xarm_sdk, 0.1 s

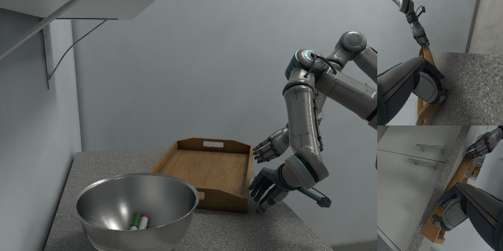R 496 86 24, 81 -1 -58, -12 97 -19, 28, tips 15 26 122, 21 69 123, 4 69 123, -12 67 118, -27 71 108. L 361 423 19, 55 11 -83, -31 95 -8, 28, tips 15 -26 122, 21 -69 123, 4 -69 123, -12 -69 119, -28 -72 108. Camera 62 1227 455, 53 -81 -25, -83 -55 0
right.set_servo_cartesian([495.5, 85.9, 24.5, -161.9, 52.4, -158.3])
right.set_gripper_position(258)
right.move_thumb(14.6, 25.7, 121.6)
right.move_index(21.3, 68.7, 123.2)
right.move_middle(4.0, 69.2, 122.6)
right.move_ring(-12.2, 66.9, 118.2)
right.move_little(-27.3, 70.9, 107.9)
left.set_servo_cartesian([360.6, 423.3, 18.7, -174.6, 33.9, -158.8])
left.set_gripper_position(256)
left.move_thumb(15.0, -25.8, 121.9)
left.move_index(21.3, -68.8, 123.0)
left.move_middle(3.6, -68.9, 123.3)
left.move_ring(-12.4, -69.2, 119.1)
left.move_little(-27.8, -72.0, 107.9)

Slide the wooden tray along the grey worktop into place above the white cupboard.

right.set_servo_cartesian([525.0, 92.4, 25.5, -161.9, 52.4, -157.3])
right.set_gripper_position(254)
right.move_thumb(14.6, 25.8, 121.6)
right.move_index(21.2, 68.2, 122.3)
right.move_middle(3.9, 69.4, 122.7)
right.move_ring(-12.9, 69.7, 119.0)
right.move_little(-27.4, 70.8, 107.9)
left.set_servo_cartesian([376.2, 425.4, 19.7, -174.6, 33.9, -157.3])
left.set_gripper_position(259)
left.move_thumb(14.7, -25.3, 121.7)
left.move_middle(3.6, -68.8, 123.3)
left.move_little(-27.9, -72.2, 108.0)
